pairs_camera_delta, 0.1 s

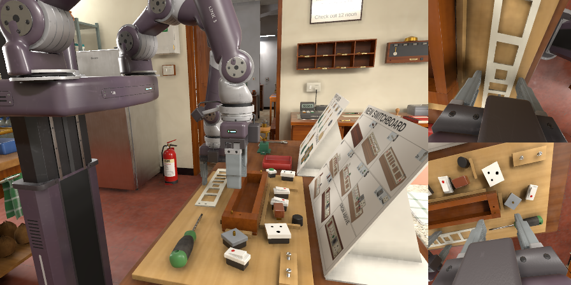R 50 72 580, 3 97 23, -27 23 -94, 59. L 9 126 888, 3 97 24, -97 -2 23, 71. Base. Camera 363, -3 -97 -24

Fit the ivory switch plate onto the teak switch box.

R: position x=+0 y=+0 z=+0 | L: position x=-1 y=+3 z=+1 rotation rx=+0.0 ry=+0.0 rz=-0.3 | base forward=+0 left=+0 turn_left=+0.0
